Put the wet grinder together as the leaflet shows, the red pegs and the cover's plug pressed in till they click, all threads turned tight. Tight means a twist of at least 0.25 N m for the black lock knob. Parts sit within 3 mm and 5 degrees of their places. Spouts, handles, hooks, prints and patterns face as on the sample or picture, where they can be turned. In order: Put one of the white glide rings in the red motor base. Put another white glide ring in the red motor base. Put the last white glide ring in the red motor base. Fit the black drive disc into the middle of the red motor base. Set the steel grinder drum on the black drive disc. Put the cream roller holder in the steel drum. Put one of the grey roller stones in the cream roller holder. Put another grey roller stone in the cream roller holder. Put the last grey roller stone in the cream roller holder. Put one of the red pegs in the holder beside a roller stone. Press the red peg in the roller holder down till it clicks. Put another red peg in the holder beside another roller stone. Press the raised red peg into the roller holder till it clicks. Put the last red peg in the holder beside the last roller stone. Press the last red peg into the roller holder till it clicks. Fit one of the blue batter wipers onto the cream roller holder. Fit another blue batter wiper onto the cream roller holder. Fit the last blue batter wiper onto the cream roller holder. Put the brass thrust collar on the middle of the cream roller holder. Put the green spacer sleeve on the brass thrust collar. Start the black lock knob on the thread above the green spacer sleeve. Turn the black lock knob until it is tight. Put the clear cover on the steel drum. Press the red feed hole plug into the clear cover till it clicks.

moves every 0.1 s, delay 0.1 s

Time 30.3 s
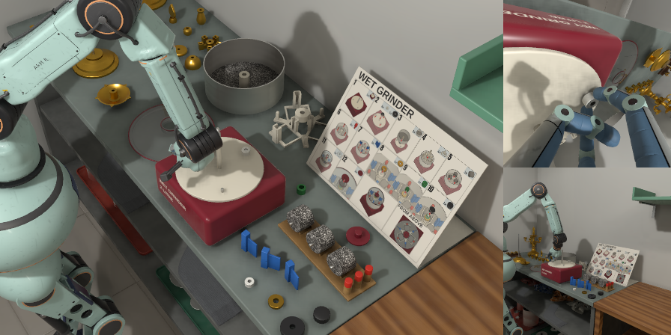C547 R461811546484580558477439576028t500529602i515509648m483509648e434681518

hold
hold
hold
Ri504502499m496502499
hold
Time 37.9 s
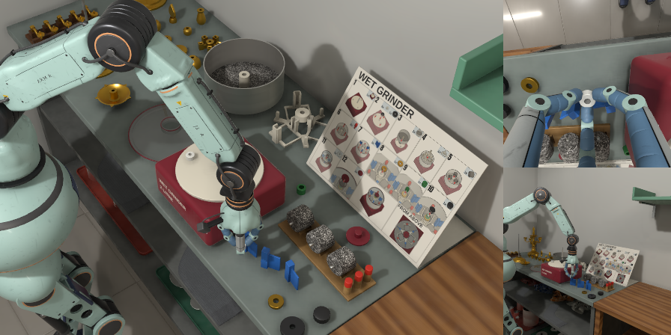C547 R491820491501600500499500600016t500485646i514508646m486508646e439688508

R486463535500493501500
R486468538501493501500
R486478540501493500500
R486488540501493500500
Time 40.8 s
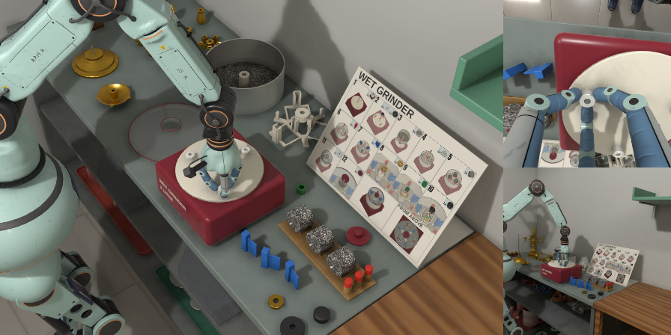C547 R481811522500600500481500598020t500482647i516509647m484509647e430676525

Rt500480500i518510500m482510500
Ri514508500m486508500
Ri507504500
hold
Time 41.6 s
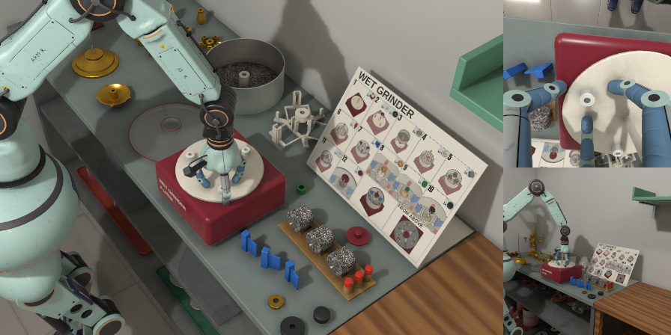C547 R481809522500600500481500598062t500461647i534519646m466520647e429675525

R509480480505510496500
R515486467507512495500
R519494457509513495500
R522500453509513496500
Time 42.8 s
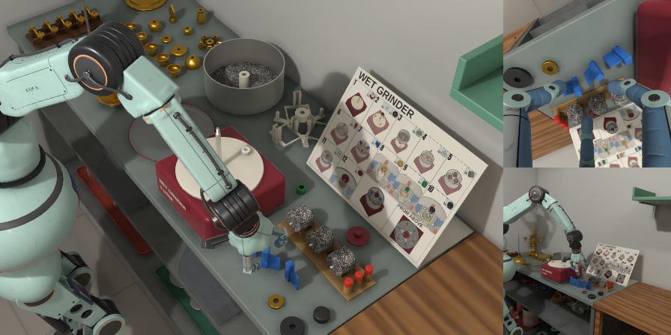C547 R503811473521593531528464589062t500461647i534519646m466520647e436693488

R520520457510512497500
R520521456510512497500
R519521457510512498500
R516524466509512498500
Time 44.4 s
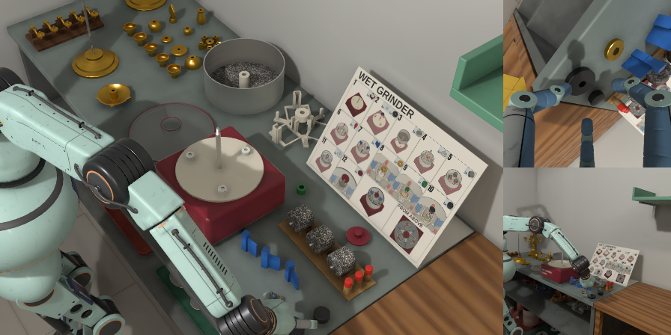C547 R517832443539580546552440561062t500471646i538522646m462522647e438735464

Rt500514493
Rt500514493
Rt500512493
Rt500510494
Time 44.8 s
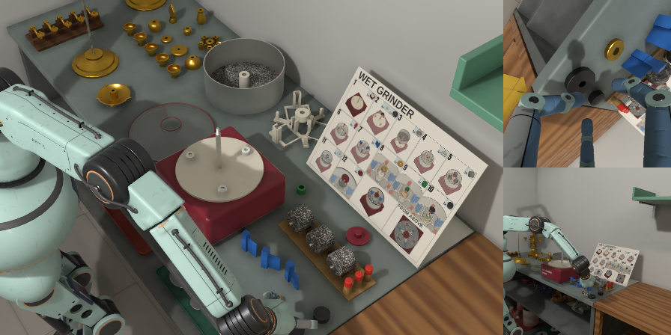C547 R517832443539580546552440561050t500490637i539522646m461522647e438735464

Rt500509495
Rt500508496
Rt500508496
Rt500507496
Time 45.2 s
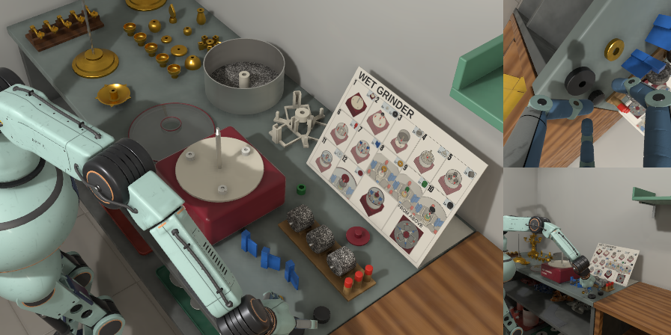C547 R517832443539580546552440561044t500501631i539522646m461522647e438735464

Rt500507496
Rt500508492
Rt500509491
Rt500509492
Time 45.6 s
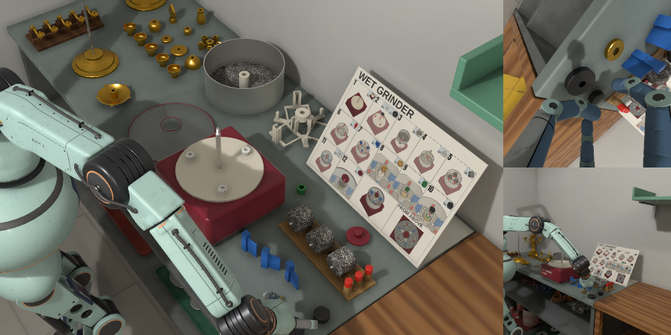C547 R517832443539580546552440561051t500512624i539522646m461522647e438735464

Rt500508492
R500502500t500511487
R499509500
R498517499t500505492
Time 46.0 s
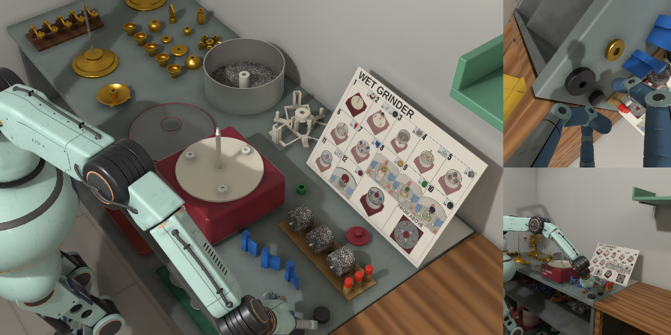C547 R517833443539580546552440561060t500524611i539522646m461522647e438735464

R498520499t500502495
R498519499t500501496
R499517500t500500496
R500513500t500500496
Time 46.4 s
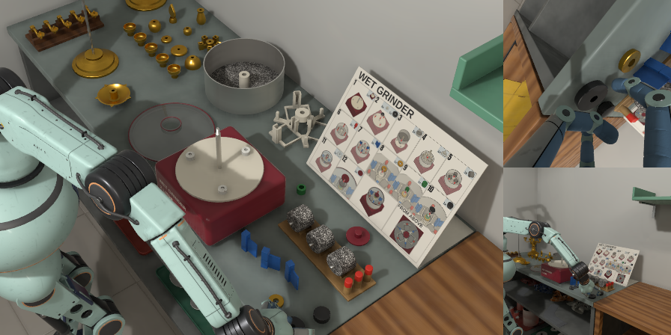C547 R516841443539580546552440561062t500527604i539522646m461522647e438742463

R500508500t500500496
Rt500500498
hold
Rt500500501
Ri491495500m509495500
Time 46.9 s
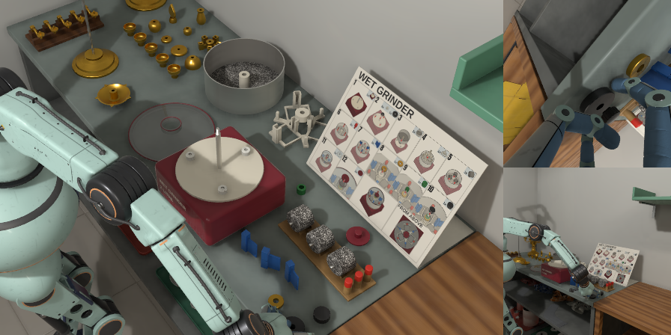C547 R516844443539580546552440561062t500527599i539522646m461522647e438746463

Rt500501502
Rt500501502
Ri494497500m505497500
Ri491496500m508496499
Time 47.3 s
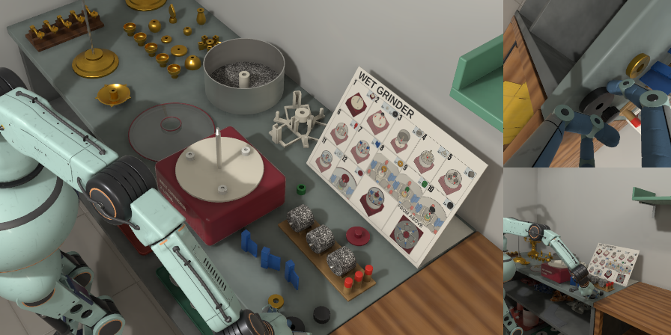C547 R516844443539580546552440561053t500528602i533518647m467518647e438745463

Ri490496500m511495498
Ri489496499m513495497
Ri486496497m515496496
Rm515497496
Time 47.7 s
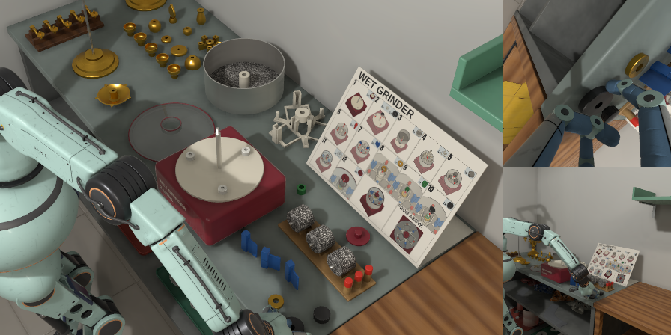C547 R516844443539580546552440561051t500528602i533518648m468516647e438745463

hold
hold
R499493503500500500500
R497484507500498500500
R494475516500495500500
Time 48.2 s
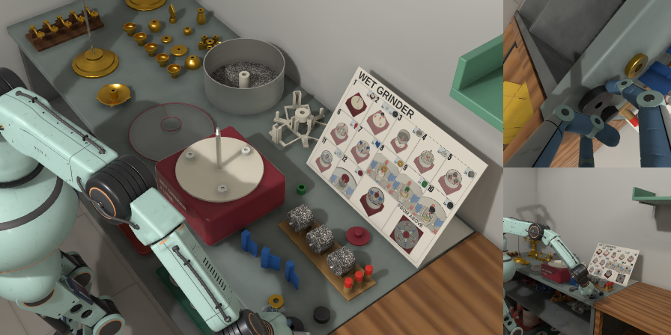C547 R516843444539580546552440561051t500529602i533517648m469516647e438744463

R490470526500492500500
R488465532499489500500
R487464534499488500500
R487464534500488501500
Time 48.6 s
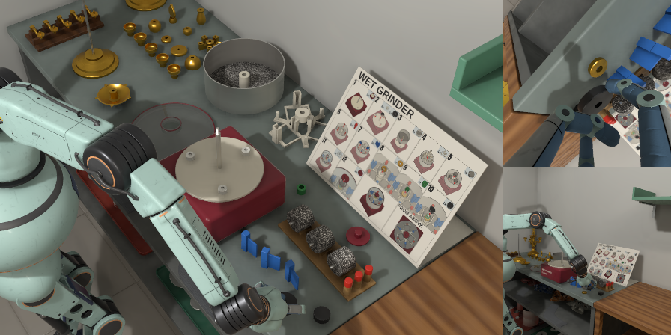C547 R512830453534580549544440567051t500528602i533517648m469516647e439725467

R487464534500488501500
R486463534500488501500
R486463535500488501500
R487463535499488501500
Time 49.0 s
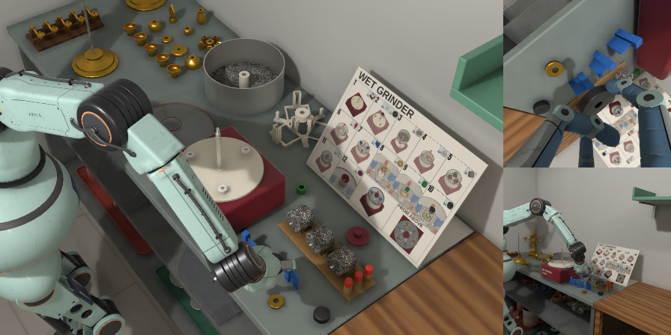C547 R506814468525581554533441574051t500529602i533517648m469516647e438707476

R487464534499488501500
R486464535500487501500
R487463535500487501500
R487464535500488501500
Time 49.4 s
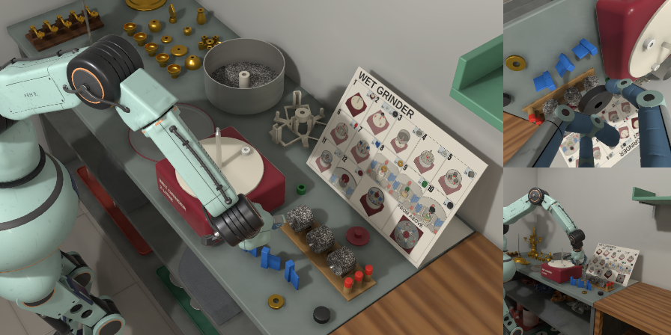C547 R500799484515582556519442579051t500529602i533517648m469516647e434692486

R486466536500488500500
R485469537501488500500
R485472539501488501500
R484477542501487501500
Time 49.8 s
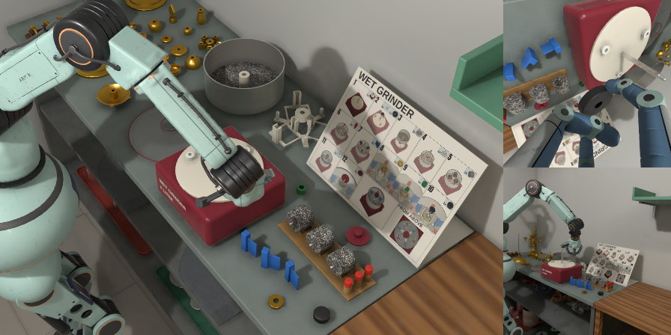C547 R494784500505582557505443582051t500529602i533517648m469516647e429680497

R483481544501487501500
R483486545501488500500
R483490545502488500500
R484495543502489501500
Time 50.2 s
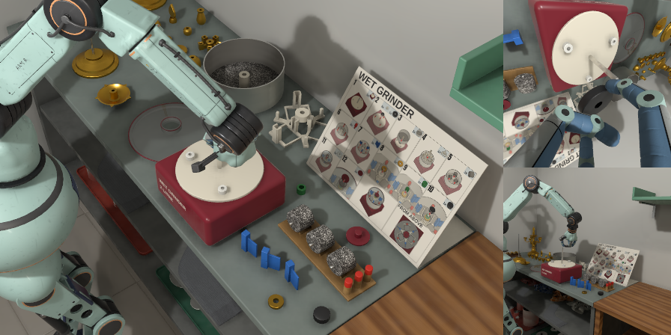C547 R487775519493582557490442581051t500529602i533517648m469516647e424672508

R486499538502491501500
R490501527502493500500
R493501516501496500500
R497500507501498500500
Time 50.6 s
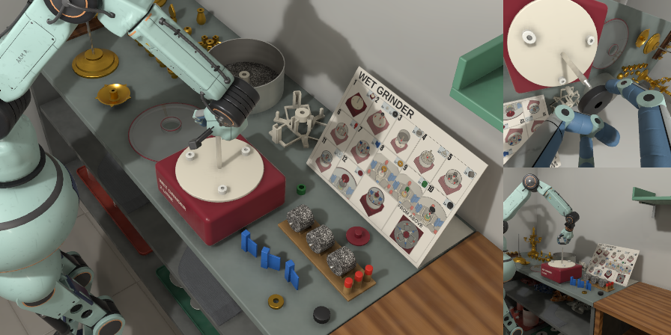C547 R481774535485580558479440577051t500528602i533517648m469516647e422670515

R499500502
hold
hold
R501508500500500501500
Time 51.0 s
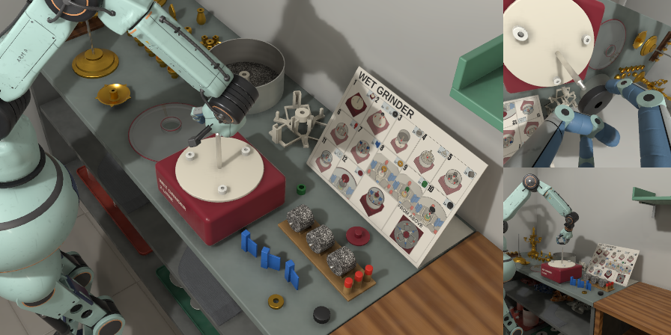C547 R480774537484580558477440576051t500529602i533517648m469516647e422670516

R502517500501500502500
R502518500
R502514500
R500511500
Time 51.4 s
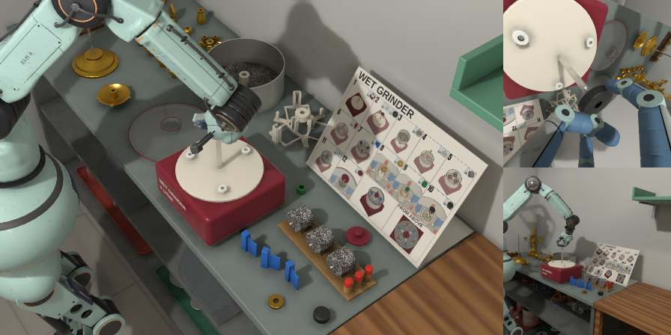C547 R480780537482579559479439576051t500528602i533517648m469516647e426673515

R500511500
R500512500
R500514500
R500520500
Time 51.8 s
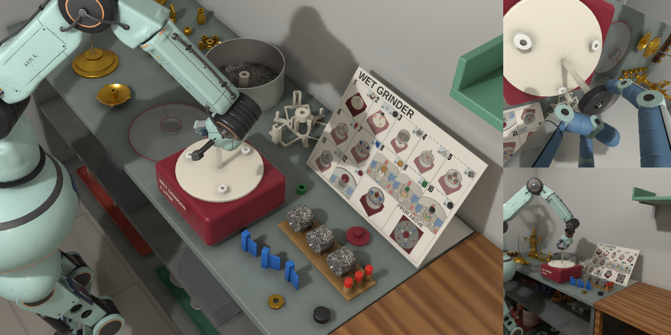C547 R480785537482579559479438576051t500529602i533517648m469516647e429675515

R500526500
R501529500
R501529500
R501529499
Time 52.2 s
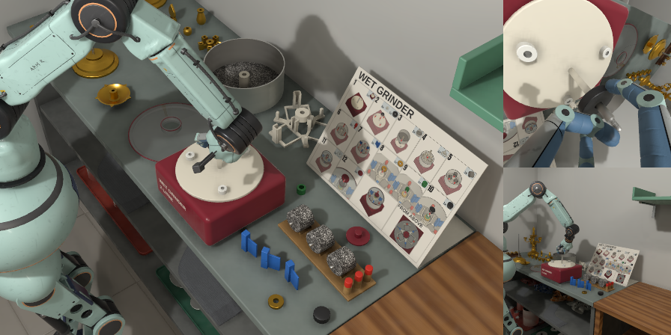C547 R480795537482579559479438576051t500529602i533517648m469516647e434681514

R500528499
R501526500
R501523500
R500517499
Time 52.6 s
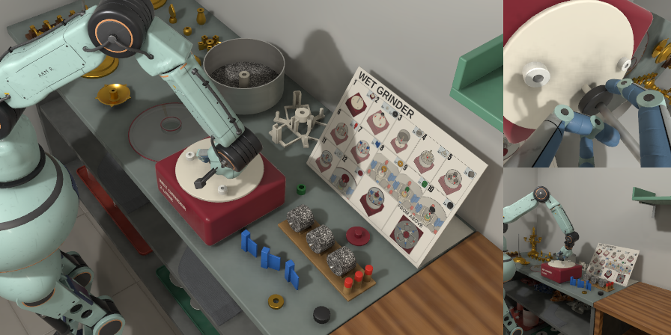C547 R480808537482579559479438576051t500529602i533517648m469516647e440688513

R500511499
hold
R501501500
hold
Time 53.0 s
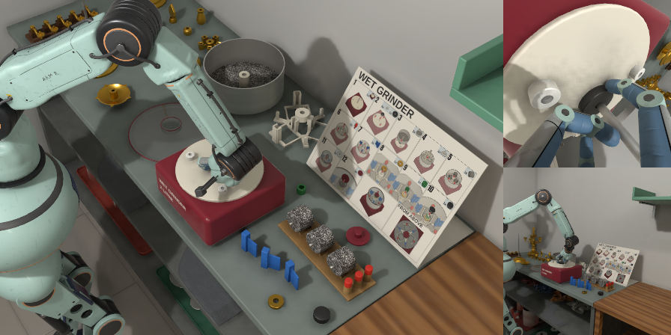C547 R480813537482579559478439576051t500529602i533517648m469516647e442692513

hold
Ri506504500m491505500
Ri510506500m490506500
Ri511506500m490506500
Ri506504499m493504500
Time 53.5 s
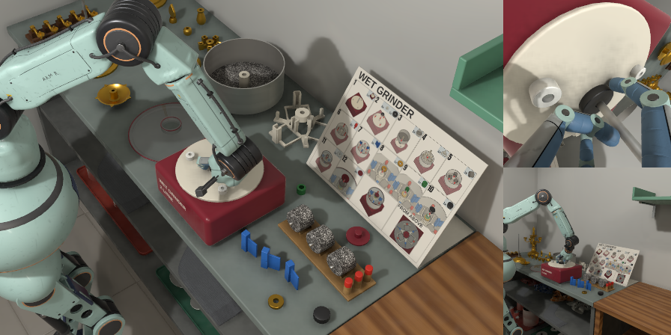C547 R480813537482579559478439576061t500528602i539521648m463520647e442692513

Ri499501499m499502500
Ri496499499
Rm502500500
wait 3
R501493494
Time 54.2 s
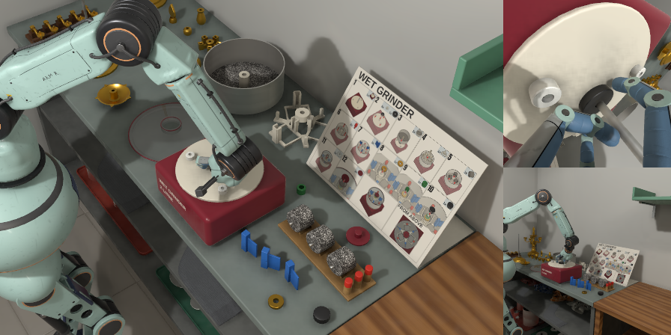C547 R480813537482579559478439576064t500528602i540522647m460523647e442692513

R503484488
R505476482
R506473479
R505477483
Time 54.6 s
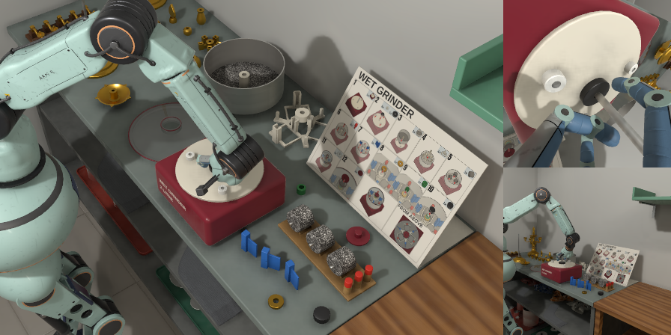C547 R482807532483579559478439576064t500529602i540522647m461523647e440689510

R504484488
R502492494
hold
hold
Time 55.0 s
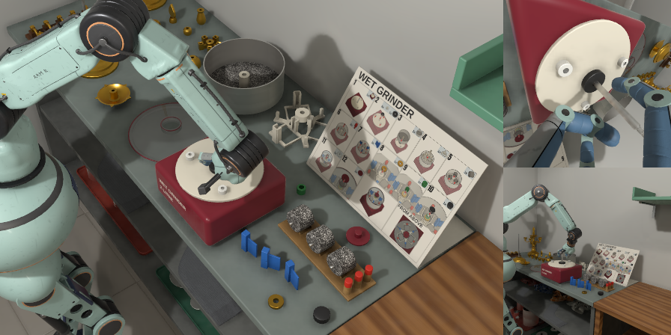C547 R483799527483579559478439576063t500529602i540522647m461523647e437686508

hold
R500491500499499498500t500489518i486492500m514492500
R500480501499497497500t500454542
R499467502498494495500t500449538
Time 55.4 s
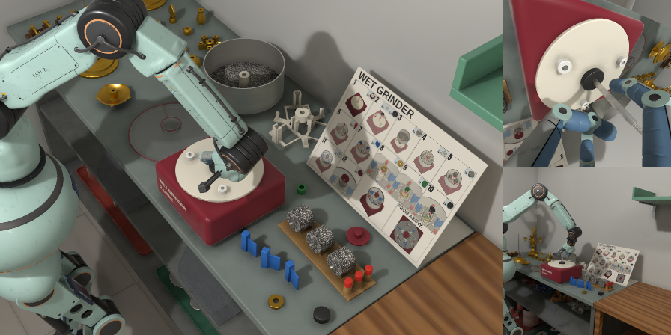C547 R484797527483580558476440576049t500522614i533518647m467519647e436684509

R499457504497492492500t500460521i495498499
R500453513496490490500t500480506
R501456524496489489500
R502468537496489490500
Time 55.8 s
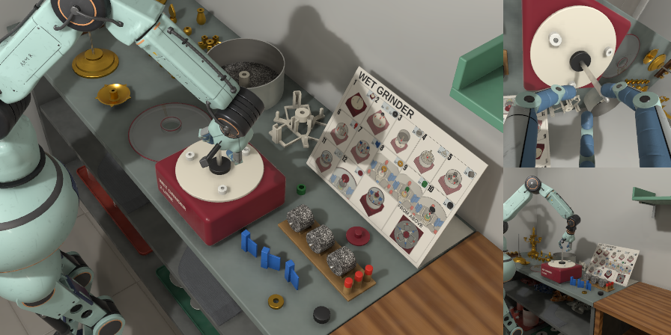C547 R484778531487585552459448575041t500473646i525515647m474515647e426673514

R503481547496489491500t500499501
R504492552496489491500
R504498553496490492500
R503503553496490492500
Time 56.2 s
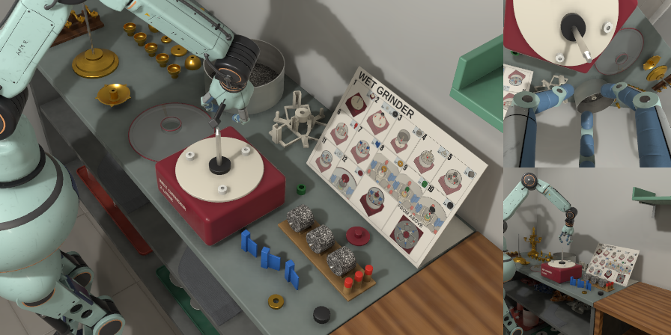C547 R485771551491589544441460570042t500471647i525515646m474515647e418666524

R504508552496489492500
R504513552496490493500
R504516551496490493500
R504519549496490494500
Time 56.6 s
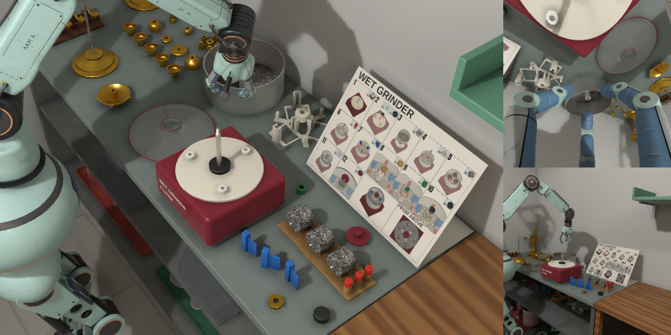C547 R487775574494593536426472561042t500471647i525515646m474515647e419668535

R504522548496490494500
R504523548495489494500
R503523548495489494500
R503523548495490494500
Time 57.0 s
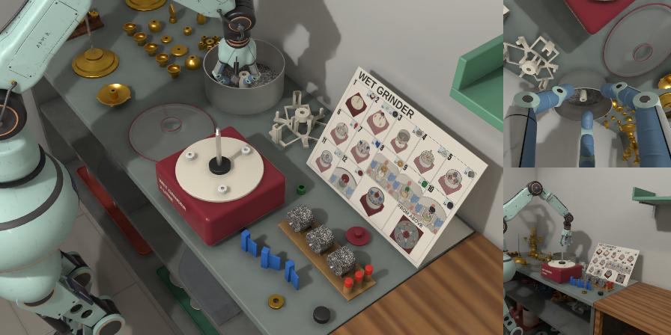C547 R489785595497596528415483550042t500471647i525515646m474515647e423675548

R504523547496490494500
R504523548496490494500
R504523548495490493500
R503523549495489493500
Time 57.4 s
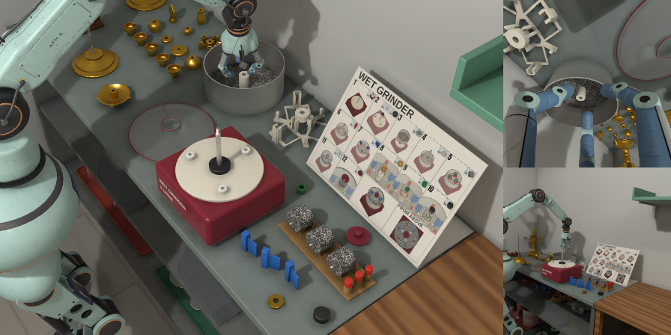C547 R491796616502598521407494537042t500471647i525515646m474515647e427686561

R503523548496490494500
R503523547496490494500
R504523547495490494500
R503521543496491494500
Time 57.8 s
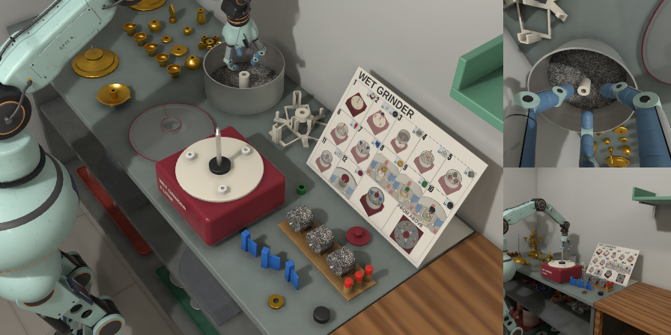C547 R493806637507599514402504521042t500471647i525515646m474515647e429702576

R503519537497492495500
R502516524498495497500
R501514510499498498500
R500507503500499499500
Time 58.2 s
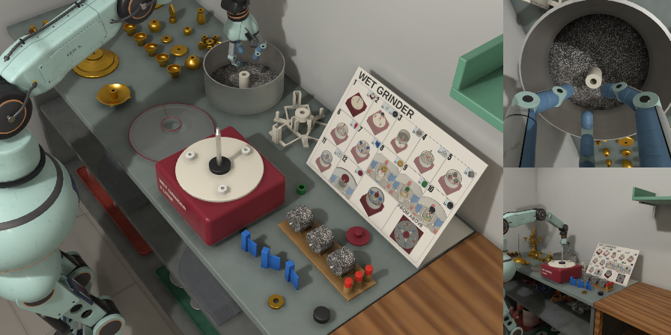C547 R494814651512599509401511511042t500471647i525515646m474515647e429721586

hold
hold
hold
hold
R499508500
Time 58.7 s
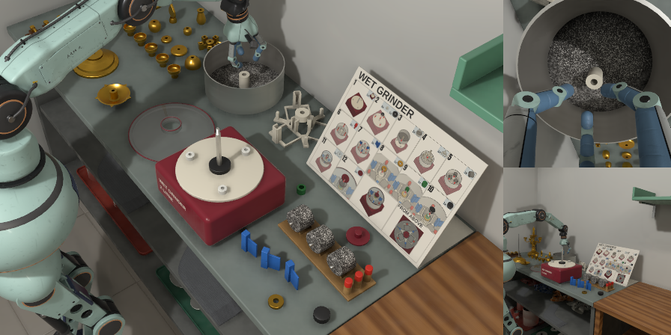C547 R494815651512599510401511510042t500471647i525515646m474515647e429722587

R497515499501500500500
R497518499
R499518500
R500519500
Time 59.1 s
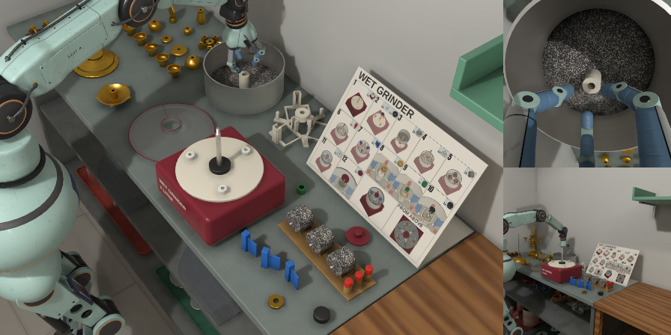C547 R493820651512599510401511510042t500471647i525515646m474515647e429724587

R500518500
R500518500
R500519500
R500516501
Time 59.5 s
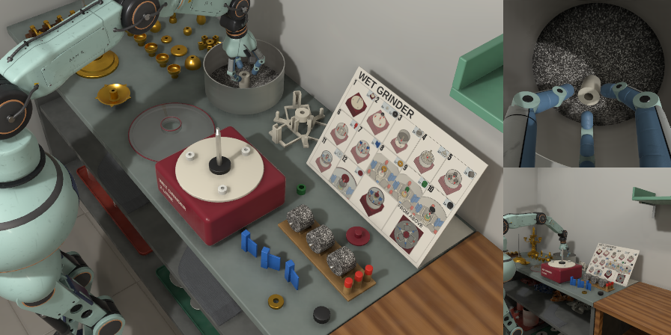C547 R493828651512599510401511510042t500471647i525515646m474515647e430729588

R500514501
R500509500
hold
hold
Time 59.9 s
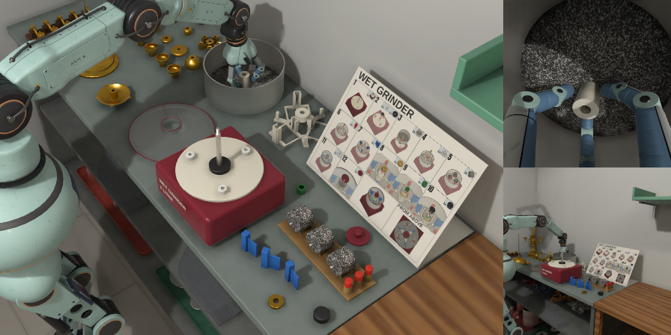C547 R493834651512599510401511510042t500471647i525515646m474515647e430734588

hold
Rt500506500i496498500m505497500
hold
Rt500506500i496498500m505497500
Rt500506500i496498500m505497500
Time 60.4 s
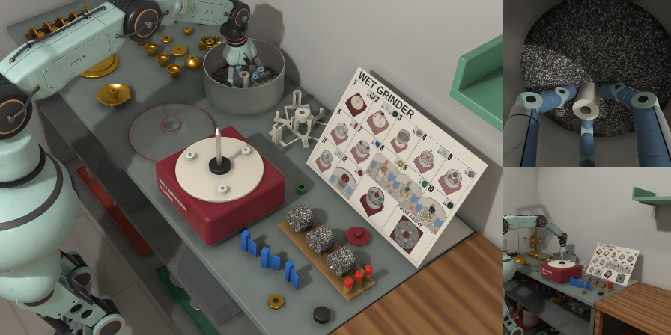C547 R493834651512599510401511510035t500476647i523513646m478513647e430734588

Rt500506500i496498500m505497500
Rt500501500i500499500m505497500
Rt500515493i483490491m518490490
Rt500528483i466480476m534481474
